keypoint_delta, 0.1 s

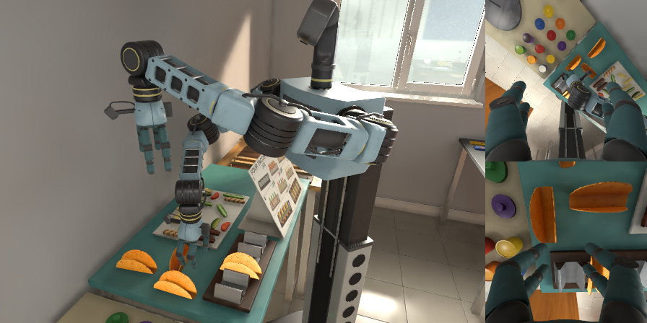R -139 669 774, 1 100 0, 34 -1 94, 53, tips 19 -35 131, 19 35 131, -19 35 131, -19 -35 131. L -203 308 698, 0 100 0, -39 0 92, 112, tips 19 66 131, 19 -66 131, -19 -66 131, -19 66 131. Base. Camera 1629, 0 42 91, 100 -1 0

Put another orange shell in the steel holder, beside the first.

R448501486495499494499500502t500500500i500500500m500500500r500500500 L500500500 B500500500
